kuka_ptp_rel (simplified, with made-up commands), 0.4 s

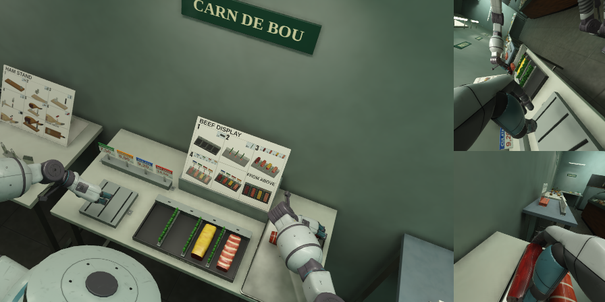R joints 84 39 -86 77 31 -86 137, 875 -357 46, 38 -1 -93, 10 -99 5, 119, tips 21 -21 147, 30 136 149, 5 135 151. L joints 16 99 -26 114 137 -30 -111, 546 461 144, 50 2 -87, -5 100 0, 23, tips 21 -36 153, 30 -79 154, 6 -79 155. Torso joints 523. Base. Camera -109 -258 1492, 63 20 -75, 41 -90 11

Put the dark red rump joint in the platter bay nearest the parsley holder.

R: PTP_REL {A1 1.47, A2 0.63, A3 -0.59, A4 1.37, A5 1.05, A6 -1.00, A7 -0.07}
R: GRIP(115.3)
R: SET_thumb({thumb_x 0.2, thumb_y 2.5, thumb_z 0.4})
R: SET_index({index_x 0.0, index_y -2.5, index_z 1.4})
R: SET_middle({middle_x 0.3, middle_y -3.7, middle_z 1.2})
L: PTP_REL {A1 0.25, A2 0.15, A3 -0.42, A4 0.06, A5 0.38, A6 0.12, A7 -0.38}
L: GRIP(22.8)
